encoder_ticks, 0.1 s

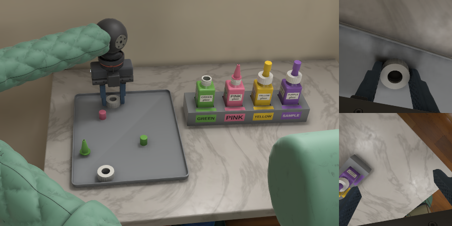R joints 118 46 -96 98 -69 101 -107, 760 -235 282, 0 0 -100, -34 -94 0, 110. L joints 111 65 -113 105 97 -84 56, 743 441 19, 0 0 -100, 31 -95 0, 39. Torso joints 504. Camera -261 214 829, 77 5 -64, 10 -99 4
3391,2570,951,3164,1261,3194,832,110,3312,2783,758,3242,3154,1097,2686,39,504

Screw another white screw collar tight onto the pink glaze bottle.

3391,2570,951,3164,1261,3194,832,110,3313,2783,759,3241,3156,1095,2684,32,504
